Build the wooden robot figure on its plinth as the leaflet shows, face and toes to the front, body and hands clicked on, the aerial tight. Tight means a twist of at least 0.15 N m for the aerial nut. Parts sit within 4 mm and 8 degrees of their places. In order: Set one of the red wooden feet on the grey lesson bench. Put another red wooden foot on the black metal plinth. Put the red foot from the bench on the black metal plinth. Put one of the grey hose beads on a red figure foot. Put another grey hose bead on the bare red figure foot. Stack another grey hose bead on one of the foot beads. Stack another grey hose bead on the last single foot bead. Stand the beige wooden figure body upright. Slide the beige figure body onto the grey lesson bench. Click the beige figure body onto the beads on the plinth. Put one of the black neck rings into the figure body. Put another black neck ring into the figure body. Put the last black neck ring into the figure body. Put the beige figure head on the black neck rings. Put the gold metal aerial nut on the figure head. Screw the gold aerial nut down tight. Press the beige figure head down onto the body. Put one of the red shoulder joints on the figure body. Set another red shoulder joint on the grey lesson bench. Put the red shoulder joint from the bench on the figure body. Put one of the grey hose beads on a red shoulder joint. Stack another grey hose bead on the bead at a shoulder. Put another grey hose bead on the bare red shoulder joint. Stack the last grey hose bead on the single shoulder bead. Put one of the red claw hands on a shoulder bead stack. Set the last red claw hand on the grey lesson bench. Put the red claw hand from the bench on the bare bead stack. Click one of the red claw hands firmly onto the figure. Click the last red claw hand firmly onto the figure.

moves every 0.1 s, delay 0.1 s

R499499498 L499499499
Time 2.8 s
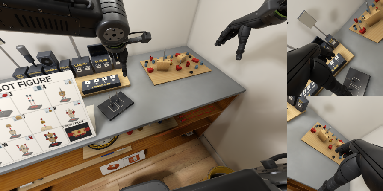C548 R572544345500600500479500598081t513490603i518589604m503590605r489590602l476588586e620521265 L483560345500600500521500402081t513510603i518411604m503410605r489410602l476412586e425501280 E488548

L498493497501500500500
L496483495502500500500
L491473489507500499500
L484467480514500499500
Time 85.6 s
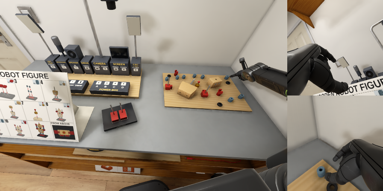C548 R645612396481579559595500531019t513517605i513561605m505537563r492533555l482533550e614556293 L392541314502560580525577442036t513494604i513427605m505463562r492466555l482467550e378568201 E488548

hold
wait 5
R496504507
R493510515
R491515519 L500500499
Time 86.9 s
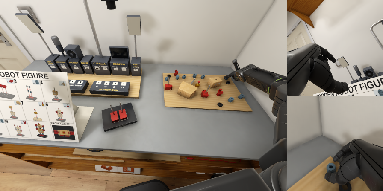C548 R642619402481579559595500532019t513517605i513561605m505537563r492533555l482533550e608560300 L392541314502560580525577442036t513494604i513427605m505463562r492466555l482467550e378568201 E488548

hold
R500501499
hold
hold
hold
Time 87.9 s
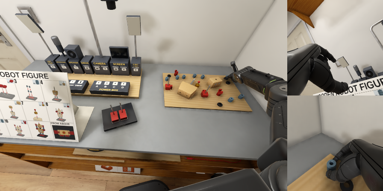C548 R642621403481579559595500531011t513524605i513557605m505537563r492533555l482533550e606562302 L392541314502560580525577442036t513494604i513427605m505463562r492466555l482467550e378568201 E488548

Rt500505500i500495500
Rt500503499i500497499m500500499
Rt501505498i501495498m500500497r500501498l500500498
R500494499t500507498i501493498r500500497
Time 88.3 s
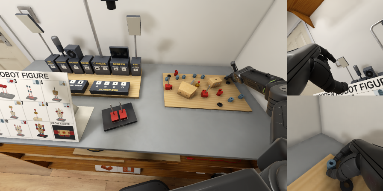C548 R642621403481579559595500531008t513525605i513556605m505537562r492533555l482533550e606562302 L392541314502560580525577442036t513494604i513427605m505463562r492466555l482467550e378568201 E488548

R500485499m500500497l500500498
R499471498m500500497r500500498l500500498
R497456497 L500499498
R490445492500497500500e522471478
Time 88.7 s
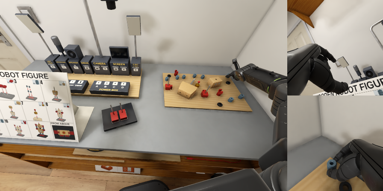C548 R642616403481579558595500531007t512526605i513555605m505537558r492534552l482533547e607560301 L392541314502560580525577442036t513494604i513427605m505463562r492466555l482467550e378568201 E488548

R482440486500492500500m500500499r500501499l500501499
R471447477500488500500
R460460468500486501500
R452475461500485501500
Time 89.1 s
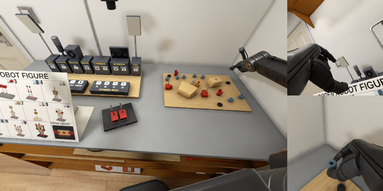C548 R636598398477579557592499538007t512526605i513555605m506537557r492534551l482534546e615552292 L392541314502560580525577442036t513494604i513427605m505463562r492466555l482467550e378568201 E488548

R446487458500484501500
R443494457500484500500
R441498457500484501500
R441499457500484501500
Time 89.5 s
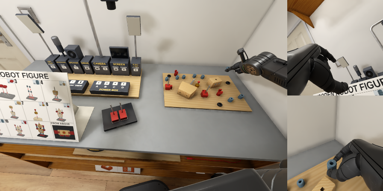C548 R618593385468579553585499553007t512526605i513555605m506537557r492535551l482534546e623551277 L392541314502560580525577442036t513494604i513427605m505463562r492466555l482467550e378568201 E488548

R440500458499484501500t502507499r500500499
R440500460499484501500e505505476
R439500461499484501500e503506481
R438500462499484501500e503506485
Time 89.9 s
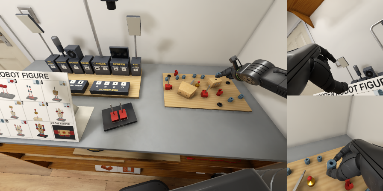C548 R598593372460579546575499566007t513526605i513555605m506537557r492535550l482534546e627552267 L392541314502560580525577442036t513494604i513427605m505463562r492466555l482467550e378568202 E488548

R437500464500484501500
R437500465500484501500
R436500466500484501500
R435500468499484500500
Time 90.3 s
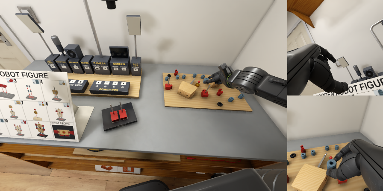C548 R578592360452579539562499578007t513526605i513555605m506537557r492534550l482534546e627554263 L392541314502560580525577442036t513494604i513427605m505463562r492466555l482467550e378568202 E488548

R434500470499484500500
R433500472499484500500
R432500474499484501500
R432500476499484501500
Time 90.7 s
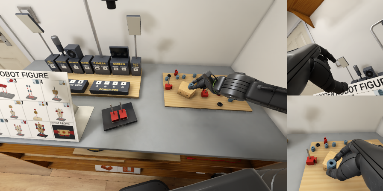C548 R556592351447579530548499588007t513526605i513555605m506537557r492534550l482534546e627553267 L392541314502560580525577442036t513494604i513427605m505463562r492466555l482467550e378568202 E488548

R431500479500484501500e483492546 Le500500499
R431500482500484500500
R430499485500485500500
R430499486500485500500
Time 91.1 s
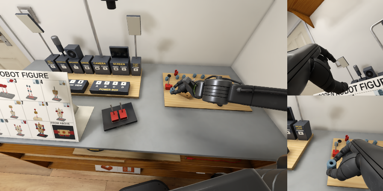C548 R533593344442579520532499595007t513526605i513555605m506537557r492534550l482534546e621551281 L392541314502560580525577442036t513494604i513427605m505463562r492466555l482467550e378568202 E488548

R430499488500485501500e459491556
R430499488500485501500e453490554
R430498489500485501500
R430498489500485500500
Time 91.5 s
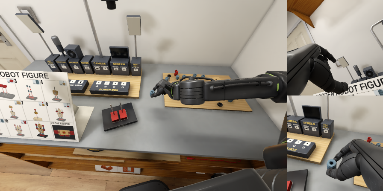C548 R510593340439579510516500599007t513526605i513555605m506537557r492534550l482534546e609548300 L392541314502560580526577442036t513494604i513427605m505463562r492466555l482467550e378568201 E488548

R431498490500485500500
R439499491500487500500e448496533
R450499492500489501500e458498524
R467499494500493501500e471497515
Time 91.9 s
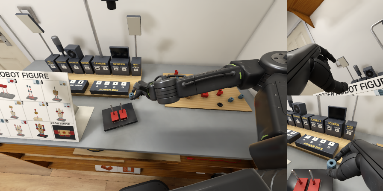C548 R488593337439579500500500600007t513526605i513555605m506537557r492534550l482534546e591546315 L392541314502560580526577442036t513494604i513427605m505463562r492466555l482467550e379568201 E488548

R483499496500496501500
Rt500507498
hold
hold
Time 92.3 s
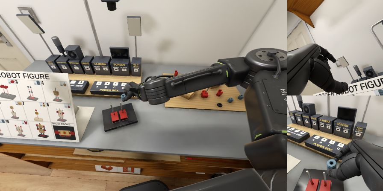C548 R481593336439579497495500600007t513526605i513555605m506537557r492534550l482534546e584546319 L392542314502560580526577442036t513494604i513427605m505463562r492466555l482467550e379569201 E488548

hold
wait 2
R502499500
R503500500
hold
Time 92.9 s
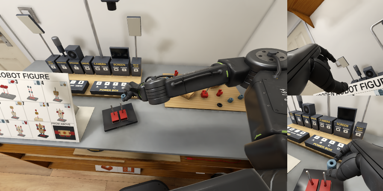C548 R481593336439579497495500600007t512526605i513555605m506537557r492534550l482534546e584546319 L392542314502560580526577442036t513494604i513427605m505463562r492466555l482467550e379569201 E488548

R502500500
hold
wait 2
R495499494
R488500490
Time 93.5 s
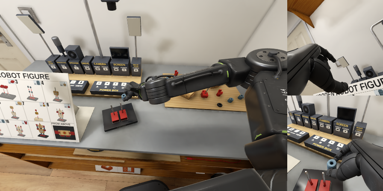C548 R482594336439579497495500600007t512526605i513555605m506537557r492534550l482534546e584546318 L392542314502560580526577442036t513494604i513427605m505463562r492466555l482467550e379569201 E488548

R487503489499500501500
R490506492
R495508496
R499509498
